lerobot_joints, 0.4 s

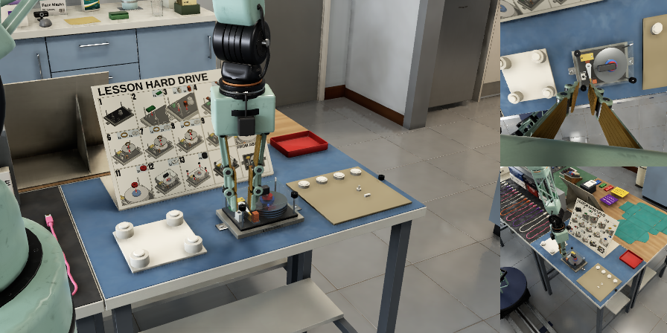R joints -13 51 120 0 9 145, 667 151 86, 0 0 -100, 76 -66 0, 26. Torso joints 288. Base. Camera -110 -517 665, 69 57 -44, 64 -77 0
{"j1.pos": -13.3, "j2.pos": 51.2, "j3.pos": 119.7, "j4.pos": -0.4, "j5.pos": 8.9, "j6.pos": 144.7, "grip.pos": 15, "t1.pos": 287.6, "forward.pos": 0.0, "left.pos": 0.0, "turn_left.pos": 0.0}

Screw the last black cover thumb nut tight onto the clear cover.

{"j1.pos": -11.4, "j2.pos": 50.5, "j3.pos": 113.9, "j4.pos": 0.4, "j5.pos": 15.9, "j6.pos": 130.5, "grip.pos": 15, "t1.pos": 287.6, "forward.pos": 0.0, "left.pos": 0.0, "turn_left.pos": 0.0}
